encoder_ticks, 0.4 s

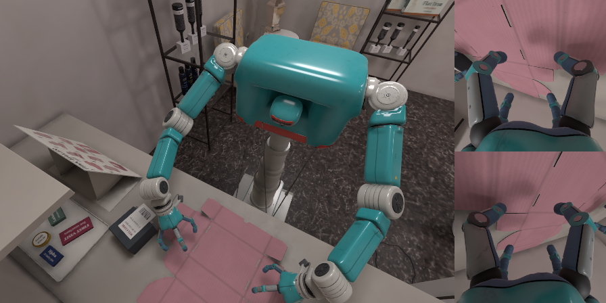R joints 49 27 -33 59 68 -64 -40, 622 -172 926, 29 49 -82, 43 70 57, 96, tips 0 -55 123, 55 0 123, 0 55 123, -55 0 123. L joints 52 25 -34 54 71 -63 -45, 630 158 927, 27 -51 -81, -39 72 -58, 95, tips 0 55 123, 54 0 124, 0 -54 124, -54 0 124. Torso joints 554. Base. Camera 745 63 1696, -56 -27 -79, -44 90 1
2605,2359,1672,2720,2826,1315,1596,96,0,-55,123,55,0,123,0,55,123,-55,0,123,2637,2337,1658,2660,2861,1327,1537,95,0,55,123,54,0,124,0,-54,124,-54,0,124,554,0,0,2048

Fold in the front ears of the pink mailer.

2601,2355,1671,2713,2822,1324,1592,96,0,-54,123,55,0,123,0,55,123,-55,0,123,2633,2333,1655,2654,2855,1337,1535,96,0,54,123,55,0,124,0,-55,124,-55,0,124,554,0,0,2048
